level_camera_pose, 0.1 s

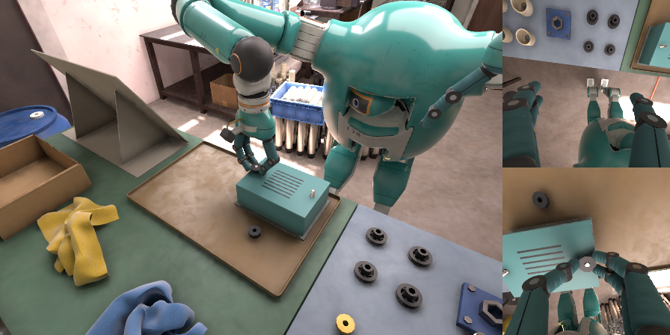R -6 390 474, 0 100 1, -74 -1 67, 17, tips 0 -18 145, 12 17 146, -12 16 147. L 342 236 352, 0 100 0, -85 0 52, 126, tips 0 75 145, 12 -74 147, -12 -74 147. Base. Camera 477, -3 64 77, 100 5 0
R499597368500600501426499567017t500500500i500500500m500500500 L585559338500600500415500552126t500500500i500500500m500500500 B500500500

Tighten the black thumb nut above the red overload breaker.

R499598368500600501426499567002t500502500i500499500m500498500
